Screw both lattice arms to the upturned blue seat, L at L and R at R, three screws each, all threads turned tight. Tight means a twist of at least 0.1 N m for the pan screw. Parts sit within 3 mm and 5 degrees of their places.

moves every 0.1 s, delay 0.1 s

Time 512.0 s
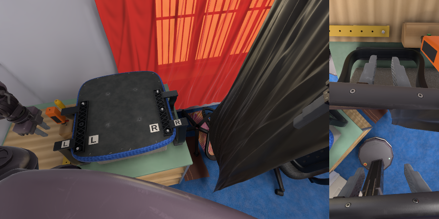C555 R572564281500600501589500455069e598491206 L363658328506600501486500599026e374545268 E517555

L500550498
L501550498
L501549498
L500546498
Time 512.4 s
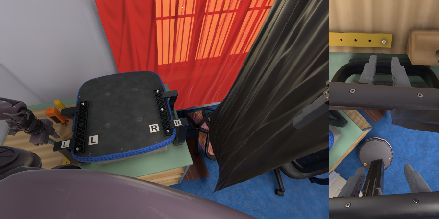C555 R572564281500600501589500455069e598491206 L362681327506600501484500599026e377555278 E517555

L501536499
L501525499
L501513499
hold
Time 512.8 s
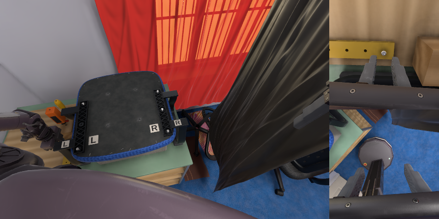C555 R572564281500600501589500455069e598491205 L362698327505600501484500599026e382567285 E517555

hold
hold
hold
hold
L500499499
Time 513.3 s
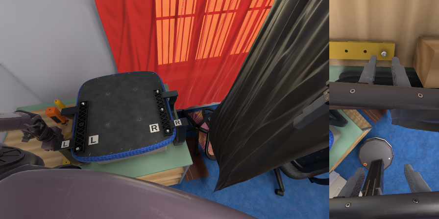C555 R572564281500600501589500455069e598491206 L362699327505600501484500599026e382568285 E517555

L499498499
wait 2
L501499499
hold
L501504499e504504506
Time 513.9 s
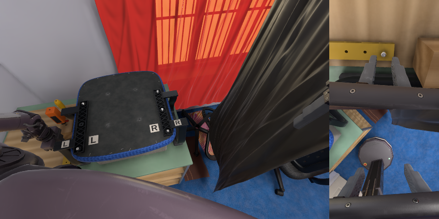C555 R572564281500600501589500455069e598491206 L362699327505600501484500599026e382568285 E517555

L501512498
L502516499
L502515498499499500500
L501510498500499500481
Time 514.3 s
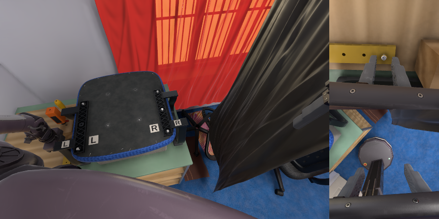C555 R572564281500600501589500455069e598491206 L362703327505600501484500599026e384572288 E517555

hold
L500500499
hold
hold
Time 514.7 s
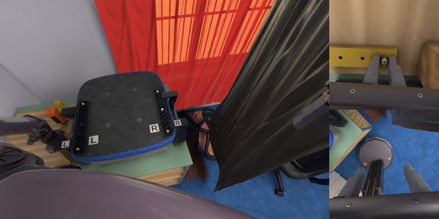C555 R572564281500600501589500455069e598491205 L362707326505600501484500599016e386575288 E517555

hold
hold
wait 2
L501488498
L501476498
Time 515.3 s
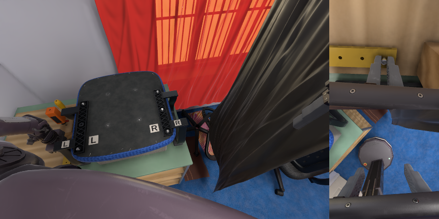C555 R572564281500600501589500455069e598491206 L362707327505600501484500599010e386575289 E517555

L500465499
L501458499
L500451499
L500448499
